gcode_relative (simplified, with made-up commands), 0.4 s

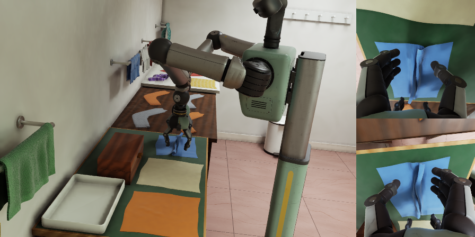R 465 -145 49, 0 1 -100, -96 -27 -1, 68, tips 0 -44 145, 23 42 147, 0 42 147, -23 42 147. L 409 23 47, 0 0 -100, 96 28 0, 67, tips 0 43 145, 23 -42 147, 0 -41 147, -23 -42 147. Base. Camera -126 1535 733, 32 -89 -33, -93 -36 8

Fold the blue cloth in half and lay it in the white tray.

T1 G91 G1 X0.0 Y-0.1 Z-0.7 A0.0 B0.0 C0.0 S68.3
T2 G91 G1 X-0.5 Y-0.3 Z-1.2 A0.0 B0.0 C0.0 S66.8
